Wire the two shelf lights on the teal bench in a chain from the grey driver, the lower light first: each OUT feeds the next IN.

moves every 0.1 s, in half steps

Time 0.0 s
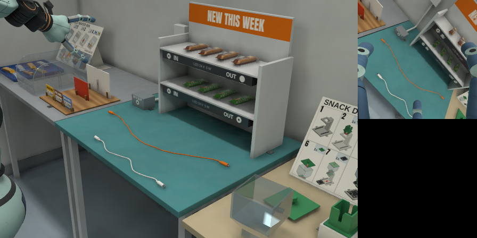C524 R414572580544550575589489455142t500418647i571541647m429541647e351516458

hold
B505500502
B518499507
B533498513
B542498516
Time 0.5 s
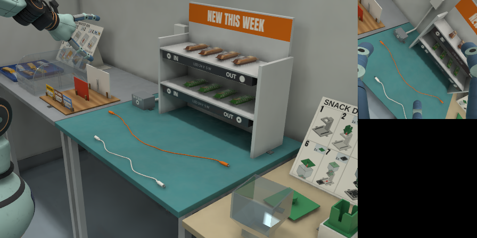C524 R419572586542550576590488457142t500418647i571541647m429541647e358516461

B540498514
B527498509
hold
hold
hold
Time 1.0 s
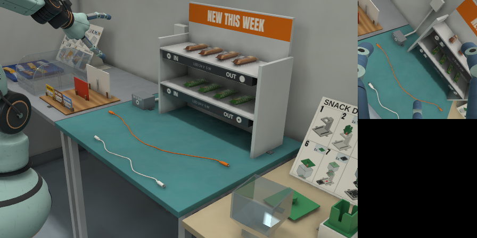C524 R425572593541550577591489459142t500418647i571541647m429541647e369516468

hold
hold
hold
hold
hold
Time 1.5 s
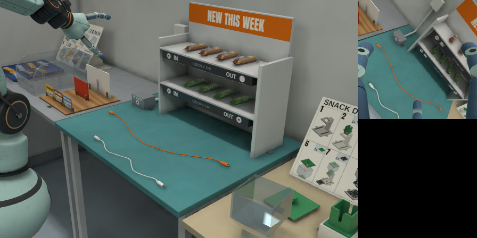C524 R425572593541550577591489459142t500418647i571541647m429541647e368516468

hold
hold
hold
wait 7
R501504501497498500500t500508500i493496500m507496500
R503508500t500512500i490494500m510494500
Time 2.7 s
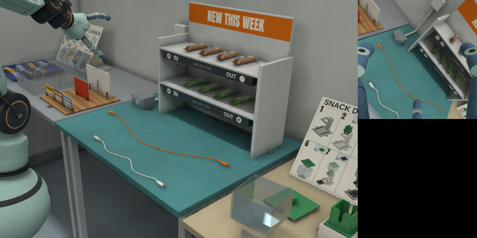C524 R425573593540551576591488460138t500423647i567538647m433538647e368516468

R504510502496496501500t500511500i490495500m510495500
R504512502493496501500t500509499i491495499m509495499
R505514503493494501500t500506500i491495500m509495500
R507518502492494500500t500505500i491494500m509494500
R508522503490492498500t500505500i490494500m510494500
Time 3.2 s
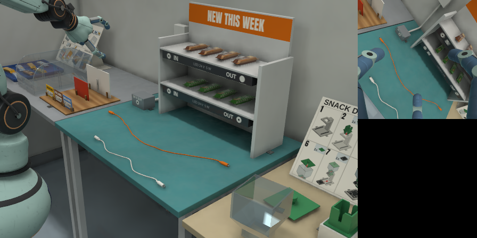C524 R427577594537556575593486465107t500436647i552530647m448530647e368515472

R508524503489490499500t500507500i490494500m510494500
R511528503489488499500t500508500i490494500m510494500
R511532503489484499500t500508500i490494499m510494499
R510536502487482501500t500508500i490494495m510494495
R511540503487478501500t500508500i490494491m510494491
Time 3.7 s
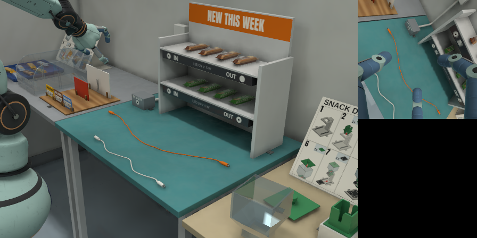C524 R429586594527564572596482480075t500447647i536521644m464521644e367512482

R513546502490474501500t500509500i488494487m512494487
R515550502494472503500t500511495i490494490m510494490
R514556501497468503500t500512491i491495494m509495494
R514564501500466500500t500512488i492495498m508495498
R513568499503464497500t500513490i495497500m505497500
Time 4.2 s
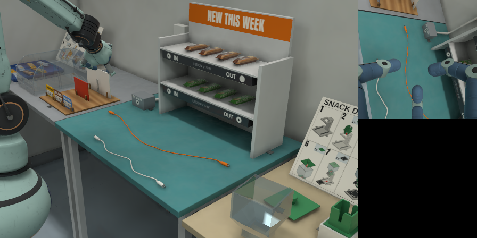C524 R432601595505567574598483509041t500465637i522513632m478513632e375510499

R511570498507464496500t500510494i496498500m504498500
R509574495509464495500t500507498
R507576493509466492500t500505500
R505576493508466490500t500504500
R503578495506466492500t500494501i499499499m501499499
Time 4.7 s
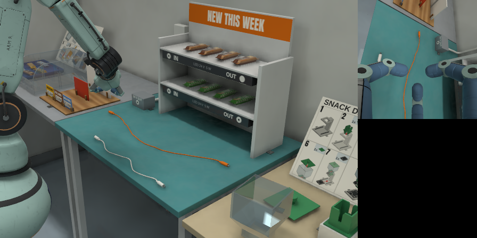C524 R434622593483561577589476539030t500476633i519511632m481511632e396514516

R500582494505464490500t500503499i500499500m500499500
R497580494503464489500i500500501
R493582493499466487500i500500501
R492582494496466487500t500502500m500501500
R487582498495466488500
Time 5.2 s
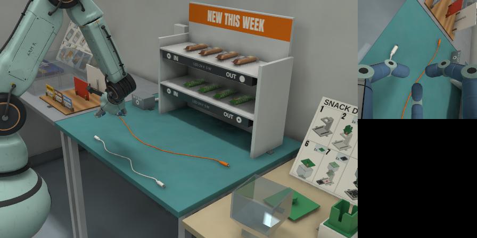C524 R432644592465564569568467565028t500478632i519511633m481511632e418525529

R486580499492468488500
R483572502489470488500
R481564506488474487500
R482554510491480487500
R484546512491484487500
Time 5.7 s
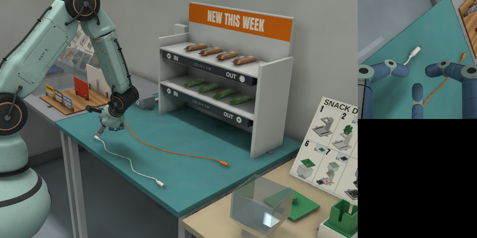C524 R427662593458573554547467582028t500478633i519511633m481511632e427535539

R485536511491488490500
R487524512492492491500
R494512508496496496500
R497504503499498499500
hold
hold
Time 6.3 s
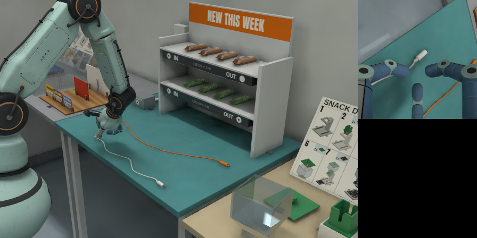C524 R425667595459578548540468586028t500478633i519511633m481511632e426538544

R495510507
R488520514500502500500
R483526518
R482526519500502500500
R483524518
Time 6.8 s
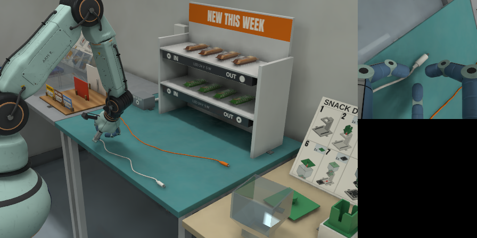C524 R422672598459578548541469586028t500478633i519511633m481511632e427541548

R486522515500502500500
R488518514
R489514512
R492512510
R495510507t500505500i495497499m504497500
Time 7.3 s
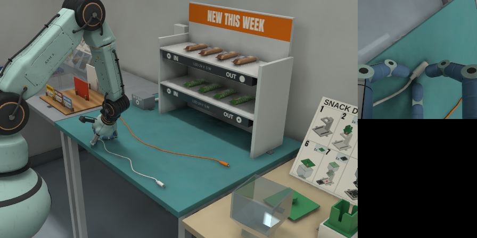C524 R418677602460578548542469585028t500478633i519511633m481511632e427545552

R497508503
R499508501
R500508503t500503500i496498500m504497500
R500508503t500503500i496498500m504497500
R500508503t500503501
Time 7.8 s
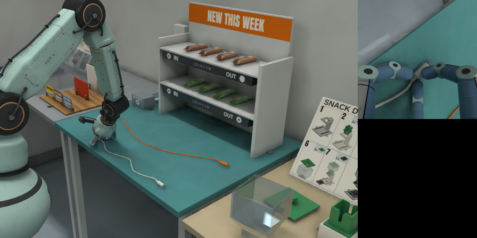C524 R418677602460578548542469585014t500485632i513507632m487508632e427545553

Rt500503501i496498500m503497500
Rt500503501i496498500m503497500
Rt500504501m503497501
R500500503t500504500i500500501m499500500
R500496503t500501499i498499499m501499499
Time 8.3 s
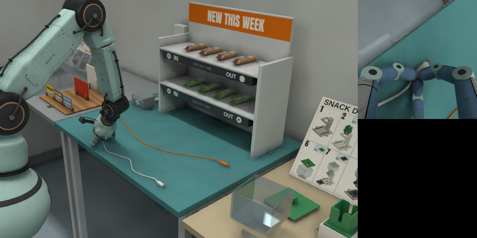C524 R418677602460578548542469585006t500489633i510506633m490506633e427546553

R500488503t500502497i495497496m505497496
R500480500t500504497i493496496m507495496
R500474500i494496496
R500472500t500505497m506495495
R500472500t500506496i496498497m507494494
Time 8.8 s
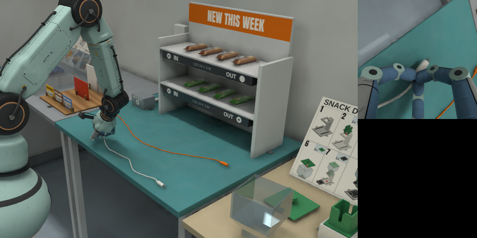C524 R418672602460578548542469585002t500489632i505503630m492507633e425541550

R499476499
R500486500
hold
hold
hold
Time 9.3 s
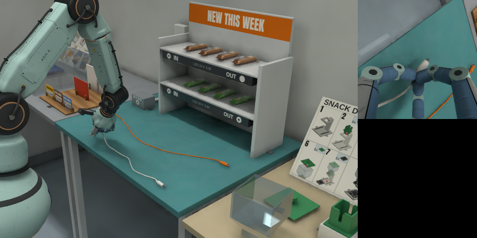C524 R418669602460578548542469585002t500490632i505503630m492507632e423539549

R501498504504506502500
R502496511508510503500
R503494516511514506500
R503494521511516506500
R503494527514520506500
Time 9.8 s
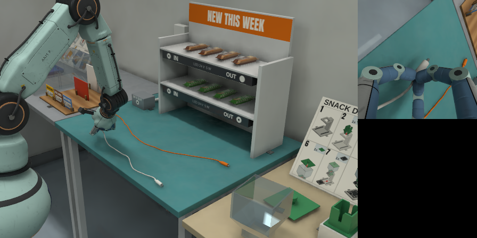C524 R419668606462573557551465578002t500490632i505503630m492507632e424540549

R504494534515526508500
R505494544512530508500
R507492553512532508500
R508492560509534510500i495497497m508494494
R509494567507534510500t500507495i494497496m509493493
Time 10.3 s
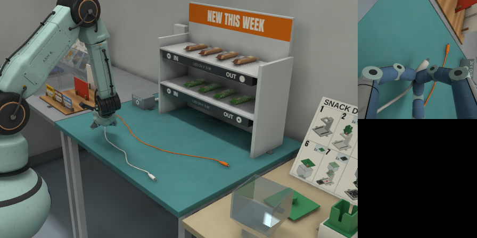C524 R421665619475563574573462557002t500490632i505503630m492507632e423543554

R510496574501534510500t500508495m510492492
R511498578495534512500i493496495
R512498576491532514500t500509494
R513498574486530515500m511492491
R512500570485528513500
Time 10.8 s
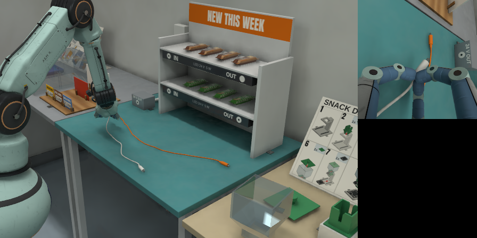C524 R424665640490565575591475534001t500490633i505502630m492507633e416545561

R513502569482528510500
R512502564480528507500
R512504562477530504500
R515504559479530500500
R514506555480530496500
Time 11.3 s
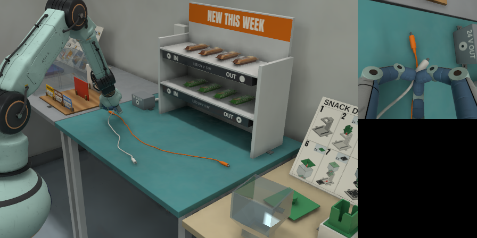C524 R428666657505578562598485511001t500490633i505502630m492507633e409548568

R509506543485526495500
R511502539492524491500
R512500537493524490500t500508495i494497496m509492492
R512504537496528487500t500506496i496498498m508493494
R512508540497530484500t500507495i495497496m509493493
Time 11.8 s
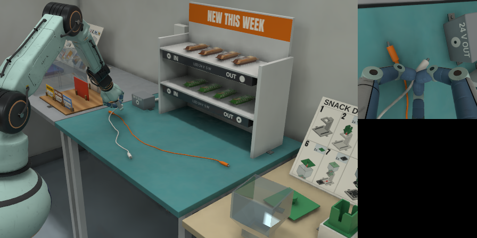C524 R431668667525582551597478489001t500490633i505502630m492507633e404555576

R515510540501530483500t500508495i493496496m510492492
R514510536504530483500t500509494i492496495m511491491
R512510532506526486500
R513510526508522488500i492496494
R513510521509520489500t500508494i494497495m510492491
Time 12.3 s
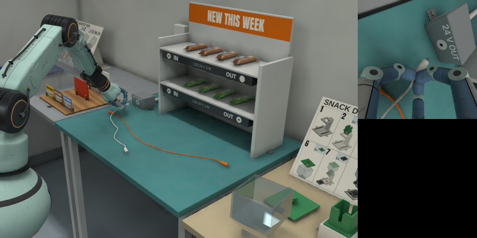C524 R436671676548576544587466464001t500490633i504502630m492507633e398566584

R512510519509516492500t500508495i495497496m509493493
R511510515507512496500t500507495i495497497m508493493
R509508510506510497500
hold
R501502501501502499500
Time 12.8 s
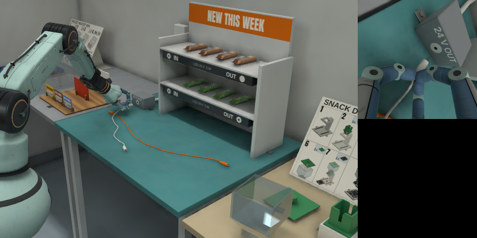C524 R439673680556571542581465453001t500490633i504502631m492507633e397573587

hold
hold
R505498506501500499500t500508495i494497496m509493493
R511498512503502497500m509492492
R512498513m510492492
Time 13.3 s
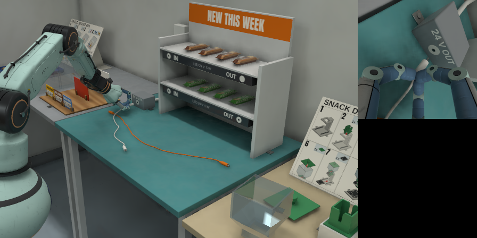C524 R440672681557570543580465451001t500490634i504502631m492507634e397574587

R511498512500502497500t500508494
R511500512500502497500
R509500510
R508500509501500499500
R507500507
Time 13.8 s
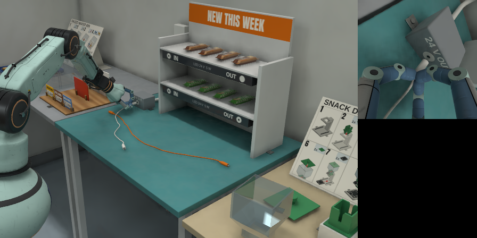C524 R443672684559569542579464450001t500490634i504502631m492507634e397578588

R508500506
R510500508
R511500509t500509493i492496494m511491490
R514500509t500510493i491495493m512491489
R516498509t500511492i490495492m514490488
